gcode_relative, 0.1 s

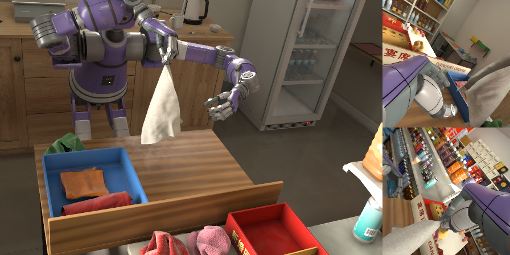R 519 68 431, 42 1 -91, 62 73 29, 0, tips 14 44 125, 22 51 126, 3 49 125, -13 47 122. L 518 262 240, -17 -91 -37, -98 18 0, 40, tips 15 -19 124, 21 -74 125, 4 -74 125, -13 -75 122. Base. Camera 1634 -404 927, -75 41 -52, 39 91 16

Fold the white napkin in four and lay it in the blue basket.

T1 G91 G1 X-0.2 Y-0.8 Z-0.4 A1.4 B-1.1 C0.0 S0.0
T2 G91 G1 X0.0 Y0.0 Z0.0 A0.0 B0.0 C0.0 S39.5
